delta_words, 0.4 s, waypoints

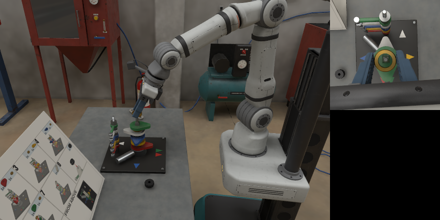R -94 420 762, -46 89 -1, -4 -1 100, 35. Camera 1434, 1 48 88, 100 -1 0

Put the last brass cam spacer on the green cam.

R left 1 down 31 close 10
